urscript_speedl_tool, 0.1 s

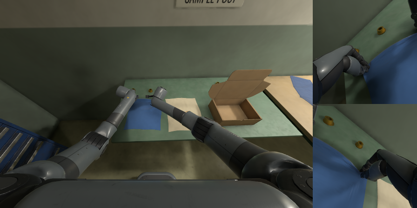R 9 674 573, -2 100 2, 3 -2 100, 0, tips 15 38 124, 24 51 125, 6 51 126, -13 47 121. L -194 674 576, 0 100 1, -5 1 -100, 0, tips 15 -44 123, 24 -49 124, 6 -49 125, -13 -47 121. Base. Head 0 52. Camera 691, 0 79 62, 100 0 0

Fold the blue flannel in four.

speedl(in_tool([0.009, -0.001, -0.050, 0.00, 0.00, 0.00]), a=5) # right
rq_move(255) # right
set_thumb([0.000, 0.000, 0.000]) # right
set_index([0.000, 0.000, 0.000]) # right
set_middle([0.000, 0.000, 0.000]) # right
set_ring([0.000, 0.000, 0.000]) # right
speedl(in_tool([-0.002, 0.009, -0.046, 0.11, 0.00, 0.01]), a=5) # left
rq_move(255) # left
set_thumb([0.000, 0.000, 0.000]) # left
set_index([0.000, 0.000, 0.000]) # left
set_middle([0.000, 0.000, 0.000]) # left
set_ring([0.000, 0.000, 0.000]) # left
set_base([0.000, 0.000, 0.00])
set_head([0.00, 0.00])
